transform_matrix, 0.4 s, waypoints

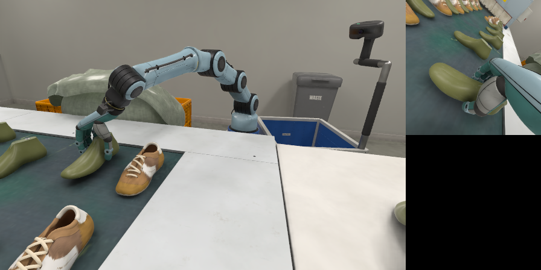R 825 720 34, 0 0 -100, 99 -17 0, 54, tips 18 17 148, 25 89 150, 5 89 149, -15 88 145, -33 85 130. Camera 464 1353 363, 3 -93 -37, -100 -4 2
matrix: 0.169 0.986 0.001 0.825 0.986 -0.169 0.004 0.720 0.004 0.000 -1.000 0.034; gripper: 0.054; thumb: 0.018 0.017 0.148; index: 0.025 0.089 0.150; middle: 0.005 0.089 0.149; ring: -0.015 0.088 0.145; little: -0.033 0.085 0.130

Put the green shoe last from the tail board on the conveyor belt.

matrix: 0.175 0.985 0.001 0.826 0.985 -0.175 0.000 0.719 0.001 0.001 -1.000 0.038; gripper: 0.039; thumb: 0.018 0.049 0.141; index: 0.024 0.070 0.146; middle: 0.005 0.079 0.147; ring: -0.014 0.084 0.144
